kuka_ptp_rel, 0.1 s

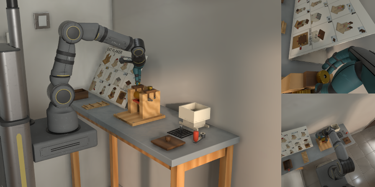R joints 10 5 1 107 39 55 -80, 469 28 164, 0 -1 -100, 63 78 -1, 29, tips 12 19 104, 20 60 106, 6 61 105. Torso joints 461. Base. Camera -492 -1412 610, 54 79 -28, 83 -56 -1

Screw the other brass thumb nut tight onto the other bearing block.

PTP_REL {A1 0.50, A2 4.76, A3 1.01, A4 -6.39, A5 -1.95, A6 8.00, A7 -7.78}
GRIP(29.0)
